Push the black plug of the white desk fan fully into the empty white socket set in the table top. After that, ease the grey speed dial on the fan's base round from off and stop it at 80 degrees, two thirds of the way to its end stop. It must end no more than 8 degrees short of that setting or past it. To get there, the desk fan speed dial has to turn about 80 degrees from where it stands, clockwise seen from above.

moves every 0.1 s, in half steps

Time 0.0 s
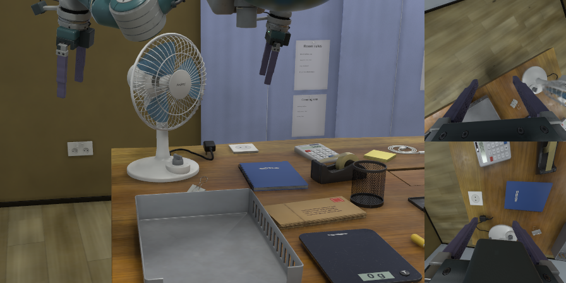C515 R537563650481597512507514401080e592474661 L421552553482595525520478596080e467509497

hold
R500504500e500504500 L500504500
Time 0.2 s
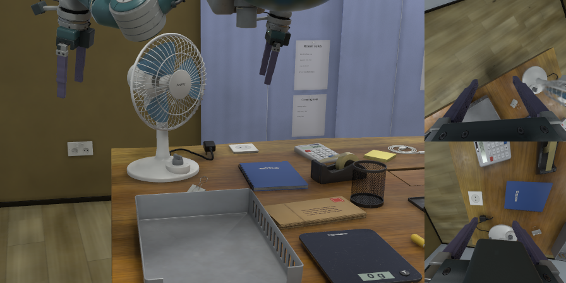C515 R537563650481597512507514401080e592474661 L421552553482595525520478596080e467509497

R500512500e500512500 L500512500e500512500
R500526500e500526500 L500526500e500526500
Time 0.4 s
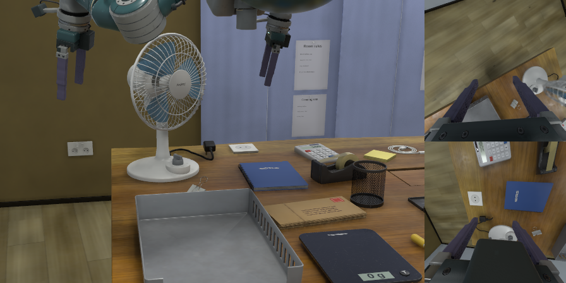C515 R537565650481597512507514401080e592475661 L421554553482595525520478596080e467510497

R500538500e501540498 L500538500e500538500
R500548500e510560494 L500548500e502546501
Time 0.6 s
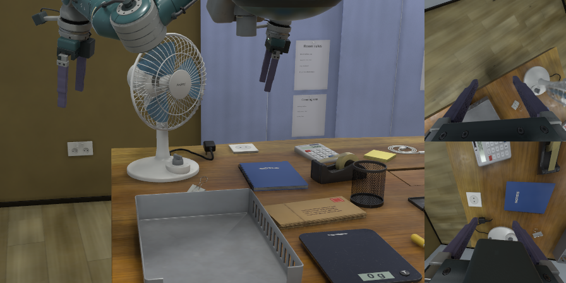C515 R537568650481597512507514401080e592479660 L421558553482595525520478596080e467514497

R498554499e522582485 L500554500e503546499
R498550499e514568492 L500550500e501544498
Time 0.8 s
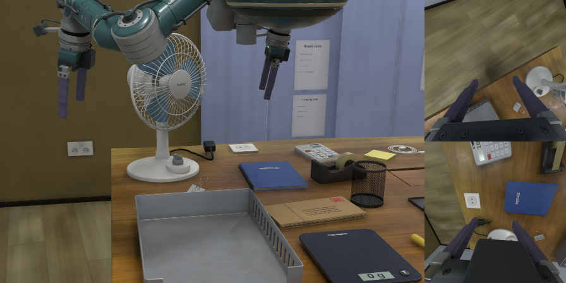C515 R537575650481597512507514401080e594488659 L421565553482595525520478595080e467519497

R500546500e505552496 L501546498e501544498
R501544503e504548497 L500542500e500544500
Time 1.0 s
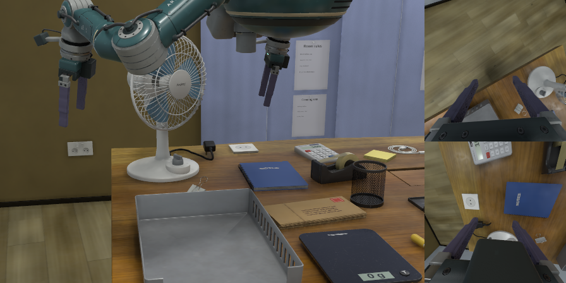C515 R537580650481597512507514401080e595493659 L421570553482595525520478595080e467523497

R501544498e503546499 L500544500e500544500
R501542498e496538503 L500542500e500544500
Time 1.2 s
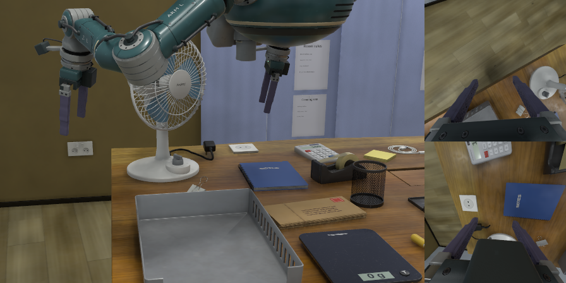C515 R537585650481597512507514401080e595499658 L421574553482595525520478596080e467528497

R497540501e497540501 L500542500e500542500
R500542500e496538503 L500542500e500542500
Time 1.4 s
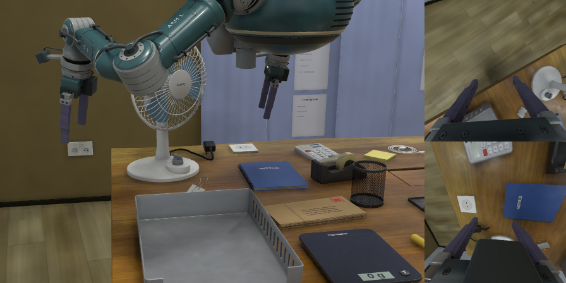C515 R537589650481597512507514401080e595503659 L421579553482595525520478595080e467533497

R500542500e500544500 L500542500e500542500
R500544500e501544498 L500542500e500542500
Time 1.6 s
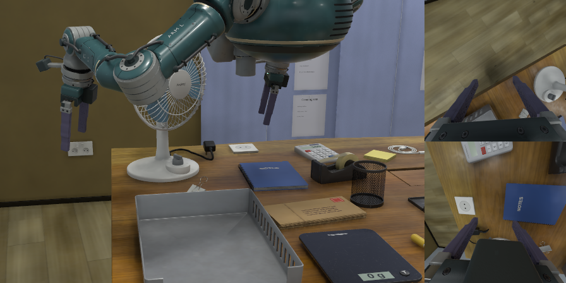C515 R537593650481597512507514401080e595507659 L421583553482595525520478596080e467537497

R500542500e499542502 L500542500e500544500
R500542500e499540502 L500542500e500542500
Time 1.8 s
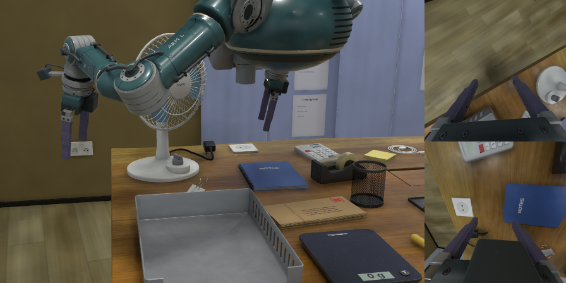C515 R537598650481597512507514401080e595512659 L421588553482595525520478595080e467542497

R500538500e489526508 L500536500e497540501
R500526500e476500514 L500526500e496536500
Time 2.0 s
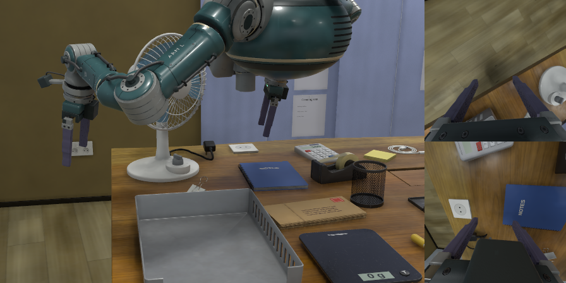C515 R537601650481597512507514401080e594515659 L421591553482595525520478596080e467546497

R500512500e483492511 L499512502e497522501
Re494498503 L500504500
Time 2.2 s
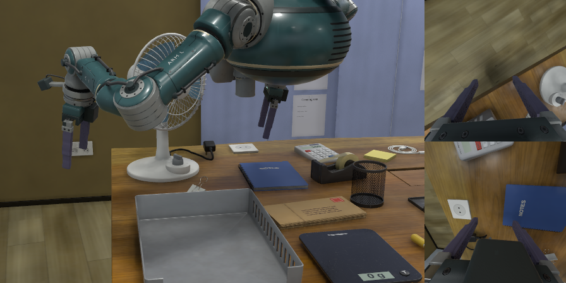C515 R537602650481597513507514401080e592514661 L421592553482595525520478596080e467549497

hold
R500502500
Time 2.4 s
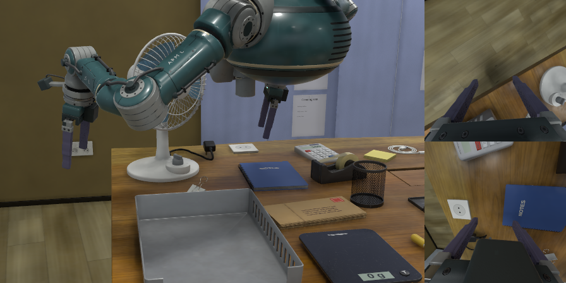C515 R537603650481597512507514401080e592514661 L421592553482595525520478596080e467549497

hold
hold
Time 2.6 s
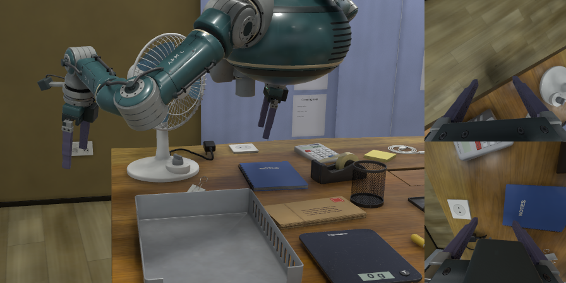C515 R537603650481597512507514401080e592514660 L421592553482595525520478596080e467549497

R500502500496524503500
R500502500489556508500
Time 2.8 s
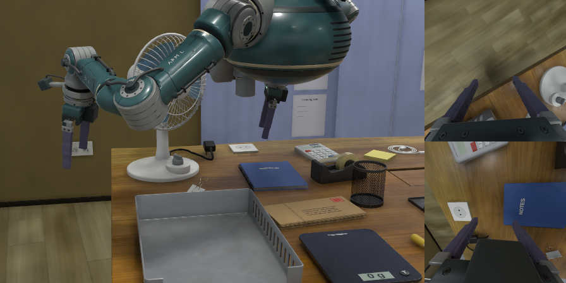C515 R537603650481597513495512401080e592515660 L421592553482595525520478596080e467549497

R500500500484582512500
R502500501482600513500
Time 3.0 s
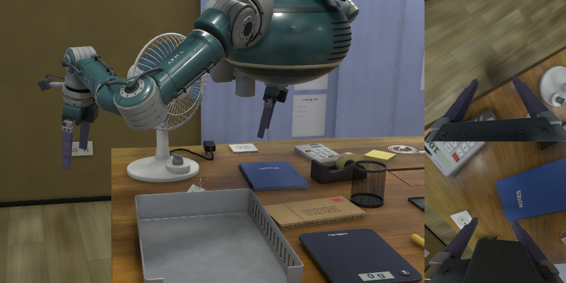C515 R537603650481597513464505407080e592515660 L421592553482595525520478596080e467549497

R500500500479608513500
R500500500479610513500
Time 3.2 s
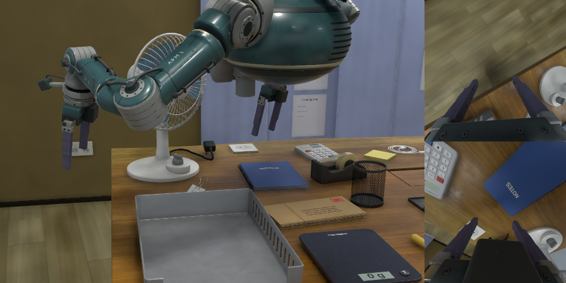C515 R537603650481597512430495429080e593516660 L421592553482595525520478596080e467549497

R500500500479608513500
R500500500481608514500
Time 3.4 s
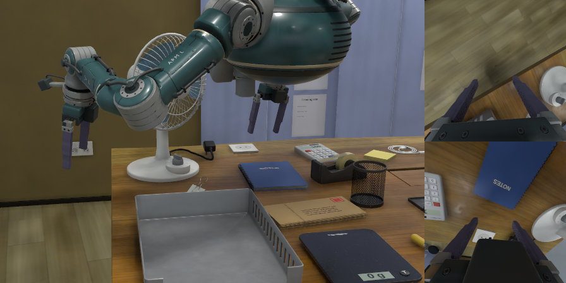C515 R537603650481597512413489453080e593516660 L421592553482595525520478596080e467549497

R502500501481608514500
R500500500479610513500
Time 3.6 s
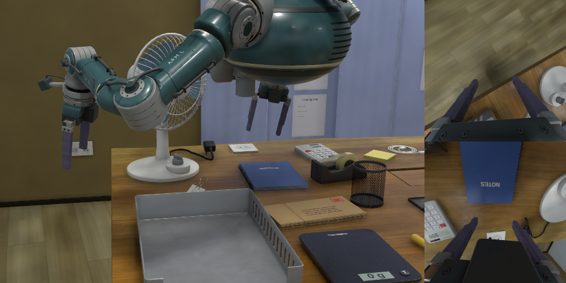C515 R537603650481597513402482491080e593516660 L421592553482595525520478596080e467549497

R500500500478610515500
R500500500478612515500
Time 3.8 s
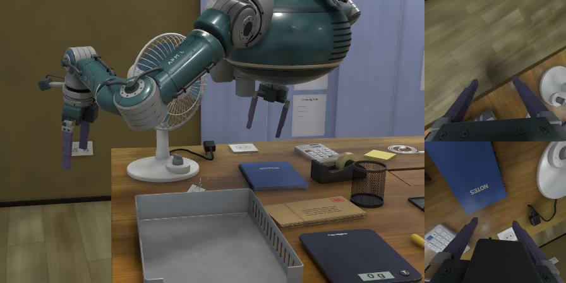C515 R537603650481597512411477540080e594516660 L421592553482595525520478596080e467549497

R500500500479610513500
R500500500479610513500
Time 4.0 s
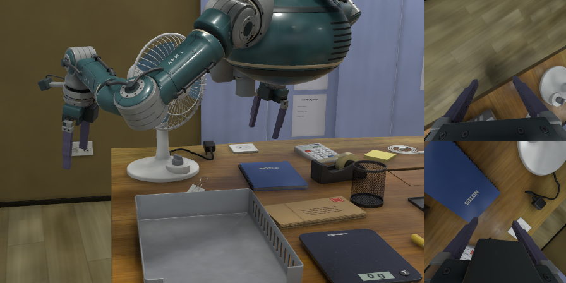C515 R537603650481597512436478573080e594516659 L421592553482595525520478596080e467549497

R500500500479608513500
R500500500479610513500
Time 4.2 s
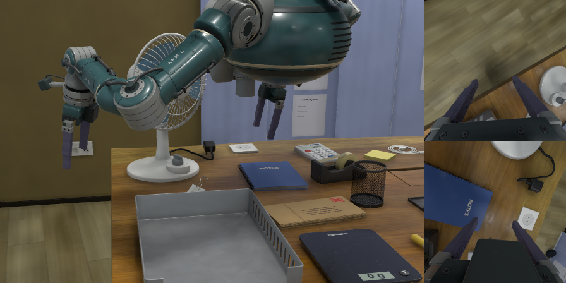C515 R537603650481597512470482594080e594516659 L421592553482595525520478596080e467549497

R500500500479612513500
R501500498479610513500
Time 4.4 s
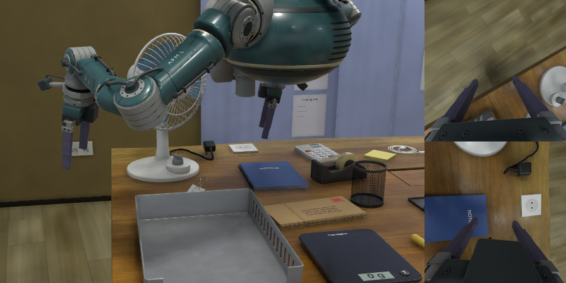C515 R537603650481597513511489599080e594517659 L421592553482595525520478596080e467549497

R500500500478610515500
R500502500481608514480
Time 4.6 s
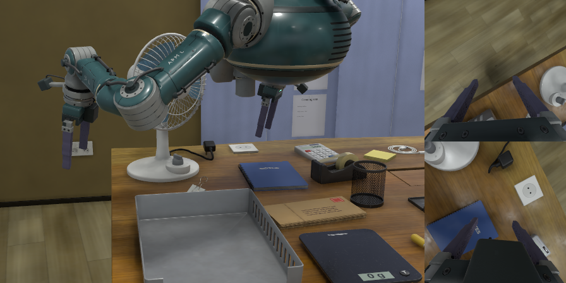C515 R537603650481597512548498588080e594517659 L421592553482595525520478596080e467549497

R485506506492584514500
R463512514510550515500
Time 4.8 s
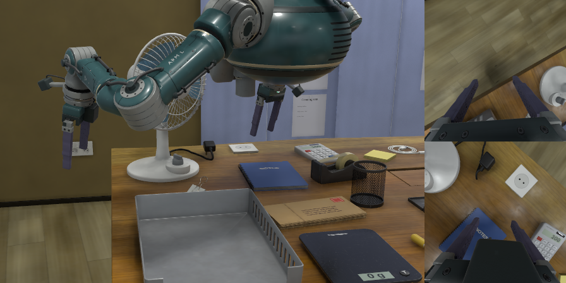C515 R535603651480597517570502571069e595520659 L421592553482595525520478596080e467549497

R451518518522530514500e504634456
R448518519525524512500
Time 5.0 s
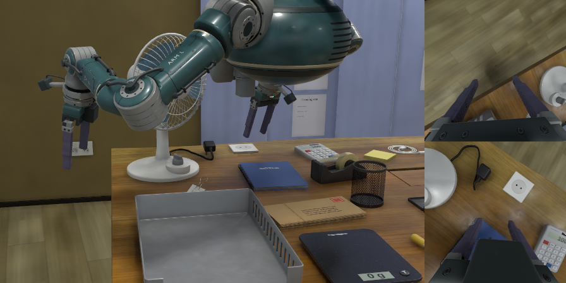C515 R530606653478594526577500564060e595534654 L421592553482595525520478596080e467549497

R448516519526524510500
R447516521526524510500
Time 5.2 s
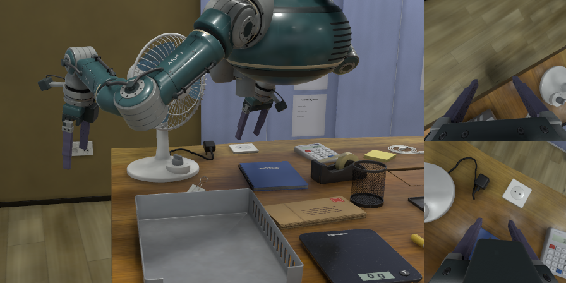C515 R526607654477591535581498559060e592547649 L421592553482595525520478596080e467549497

R448516519525522512500
R449516517525522512500
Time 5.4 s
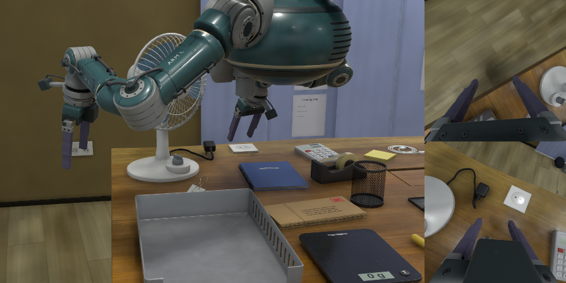C515 R520609656477587544586497551060e588555645 L421592553482595525520478596080e467549497

R449516517525522512500
R451516518525522512500
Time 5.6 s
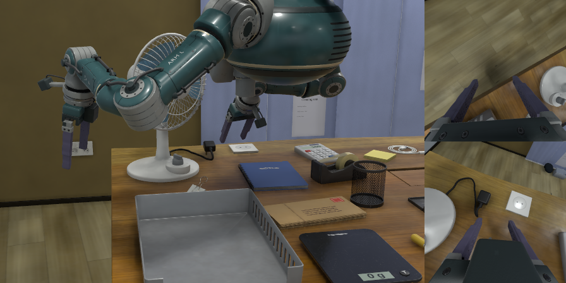C515 R515610658478581554590496543060e582561640 L421592553482595525520478596080e467549497

R451514518525524512500
R452514517527524513500
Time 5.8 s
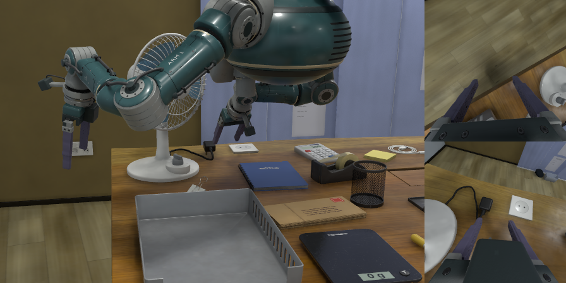C515 R508612661480573565595496532060e576566636 L421592553482595525520478596080e467549497

R453514515525522512500
R455514514524520511500
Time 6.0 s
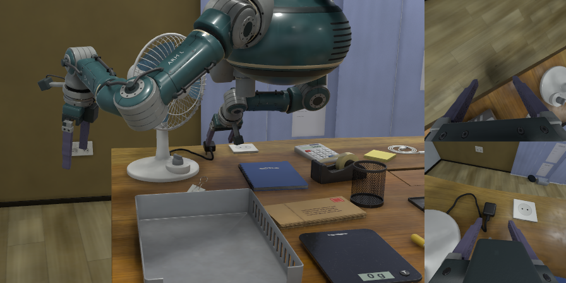C515 R503614662483566573597498524060e569569631 L421592553482595525520478596080e467549497

R464510512518516508500
R475506509512510507500
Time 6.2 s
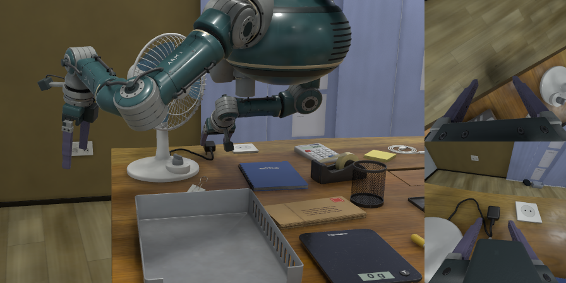C515 R500615663486561578598499519060e563571628 L421592553482595525520478596080e467549497

R486504504507506504500
hold
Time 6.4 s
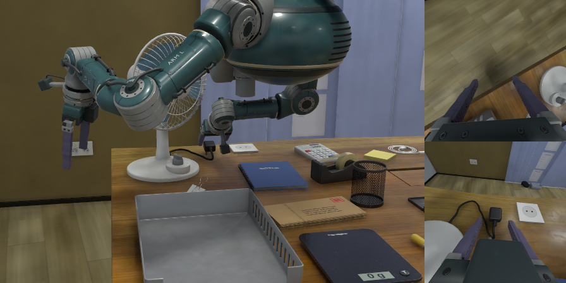C515 R499615664486559580599500517060e561571627 L421592553482595525520478596080e467549497

hold
R502500501
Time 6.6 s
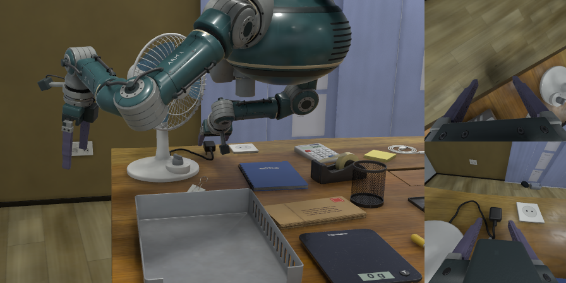C515 R499615664486559580599500517060e561571626 L421592553482595525520478596080e467549497

hold
hold
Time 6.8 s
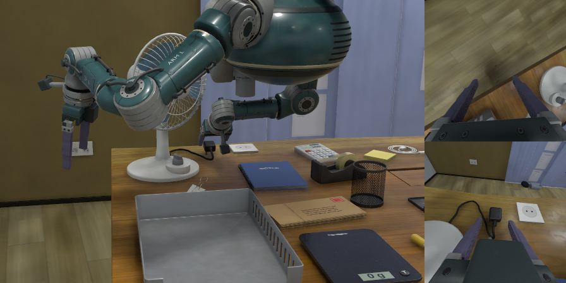C515 R499615664486559580599500517060e561571626 L421592553482595525520478596080e467549497

R496510523500500500492
R495520543
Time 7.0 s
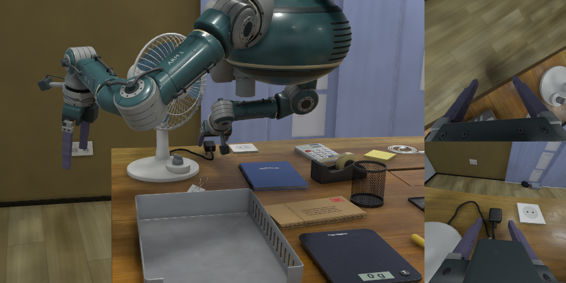C515 R498616667486559580599500517060e561571627 L421592553482595525520478596080e467549497

R493522546499498502500
R494518536
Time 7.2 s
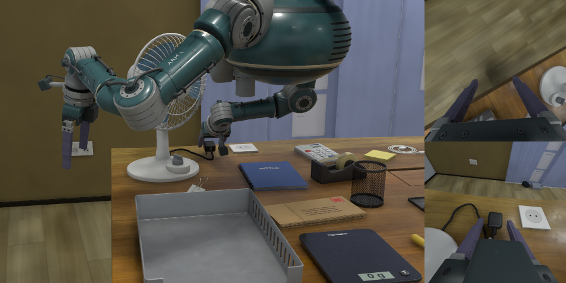C515 R497618672486559580598500518052e560570629 L421592553482595525520478595080e467549497

R496516523
R497510514500500500500
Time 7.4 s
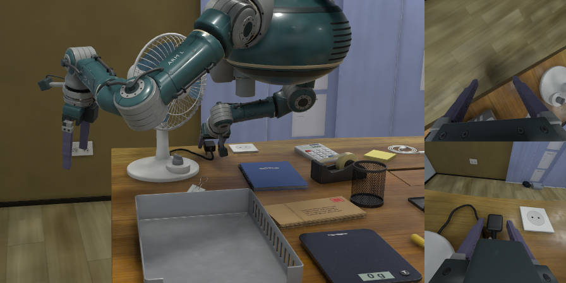C515 R497620674485559579598500518052e560570630 L421592553482595525520478596080e467549497

R498504508
hold
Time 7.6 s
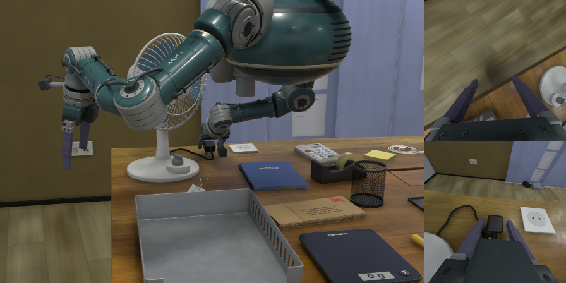C515 R497620674486559580598500518052e559570630 L421592553482595525520478596080e467549497

hold
R500500500500500500460
R500500500500500500460
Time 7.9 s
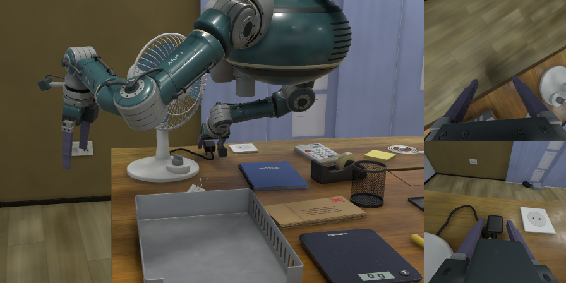C515 R497620674486559580598500518052e559570630 L421592553482595525520478596080e467549497

R500500500500500500460
R500500500500500500460
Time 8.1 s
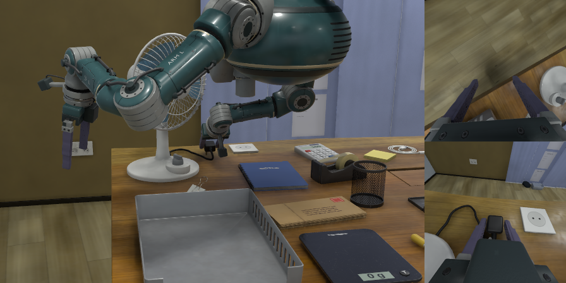C515 R497620674486559580598500518037e559570630 L421592553482595525520478596080e467549497

R501500498500500500463
hold
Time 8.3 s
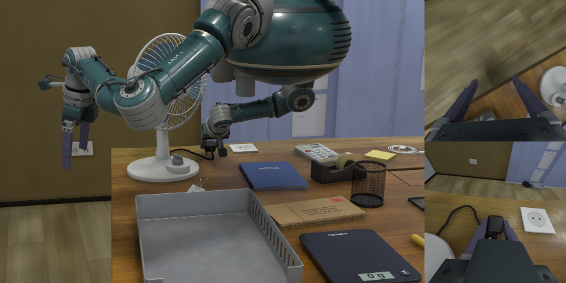C515 R497620674486559580598500518035e559570630 L421592553482595525520478596080e467549497

hold
hold
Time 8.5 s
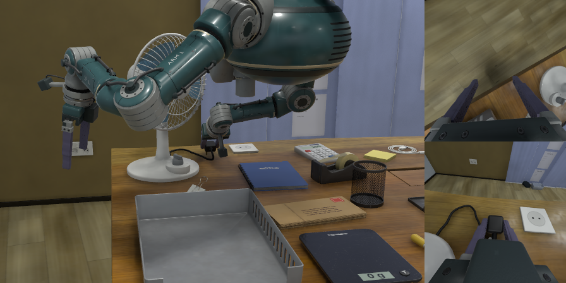C515 R497620674486559580598500518035e559570630 L421592553482595525520478596080e467549497

R516482511498500499500e521490521
R539466524496500500500
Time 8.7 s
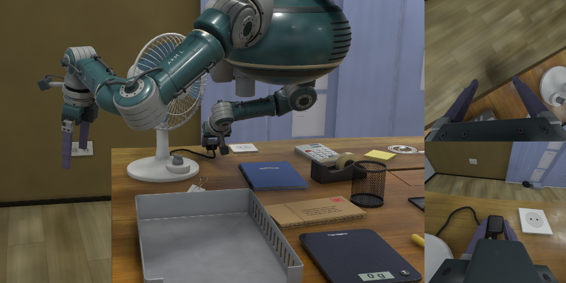C515 R498619675486559579598500518035e560569631 L421592553482595525520478596080e467549497

R564462538489500499500
R577470543488502498500
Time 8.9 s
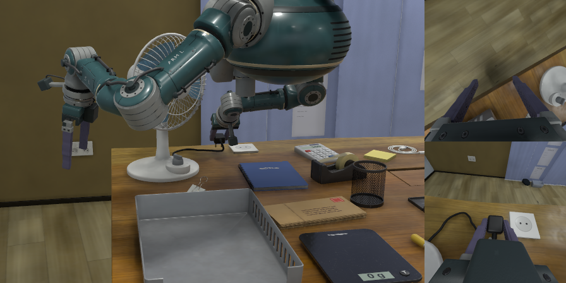C515 R506614680486563576598501518035e568567636 L421592553482595525520478595080e467549497

R584480547486502497500
R581494547484502496500
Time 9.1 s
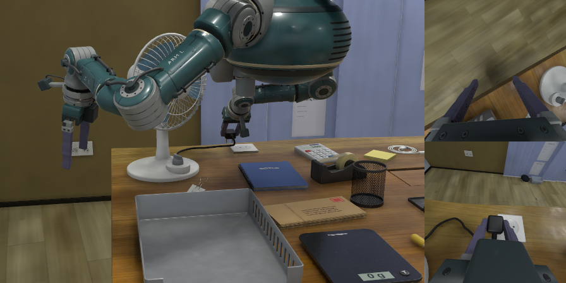C515 R515613684487568572598501517035e576563640 L421592553482595525520478595080e467549497

R567506540486500497500
R551512528492500498500
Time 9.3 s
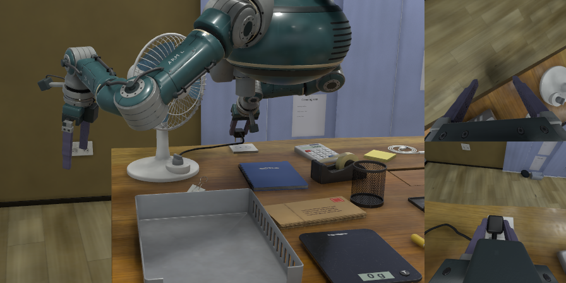C515 R522614688487571569598501518035e582559643 L421592553482595525520478595080e467549497

R532516516497502498500
R514514508498502499500
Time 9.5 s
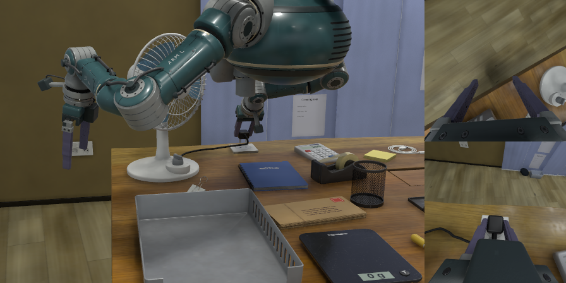C515 R525615690488572568599500517035e585557644 L421592553482595525520478595080e467549497

hold
R502502501
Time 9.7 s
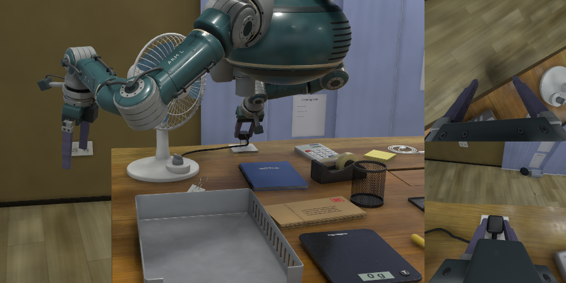C515 R525616690488572568599501517035e585557644 L421592553482595525520478596080e467549497

hold
hold
R501506498498498499500
